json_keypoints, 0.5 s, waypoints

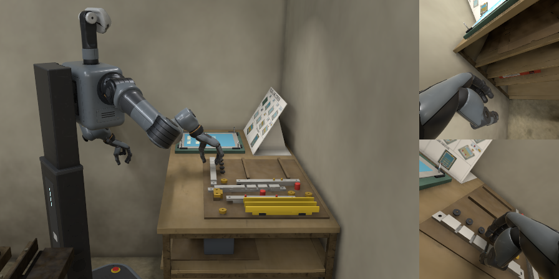R 435 -310 941, 0 0 -100, 80 -61 0, 36, tips 17 21 123, 26 73 125, 6 73 125, -15 73 121. L 291 261 787, 1 0 -100, -100 0 -1, 30, tips 17 -24 124, 26 -70 125, 6 -70 125, -13 -41 66. Base. Camera -622 -1659 1597, 58 75 -31, 79 -61 1
{"right": {"points": [434.5, -310.2, 1061.0, 412.4, -292.9, 941.0, 456.9, -326.8, 941.0], "thumb": [16.7, 20.6, 123.3], "index": [25.9, 73.0, 125.1], "middle": [5.6, 73.1, 124.8], "ring": [-14.9, 73.2, 121.0]}, "left": {"points": [289.8, 261.1, 907.4, 265.6, 260.9, 787.2, 315.4, 260.9, 787.5], "thumb": [16.5, -23.7, 123.8], "index": [25.6, -70.1, 124.9], "middle": [5.6, -69.9, 124.9], "ring": [-13.1, -40.6, 66.5]}, "base": [0.0, 0.0, 0.000]}

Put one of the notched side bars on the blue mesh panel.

{"right": {"points": [435.5, -309.7, 1031.1, 413.3, -293.5, 911.0, 458.5, -327.2, 911.3], "thumb": [16.8, 20.3, 123.4], "index": [26.0, 72.4, 124.2], "middle": [5.6, 73.0, 125.0], "ring": [-15.4, 73.1, 121.1]}, "left": {"points": [290.1, 261.1, 907.6, 265.8, 261.0, 787.4, 315.8, 261.0, 787.7], "thumb": [16.6, -23.5, 123.8], "index": [25.5, -70.1, 124.9], "middle": [5.6, -69.8, 124.4], "ring": [-13.4, -40.7, 66.0]}}
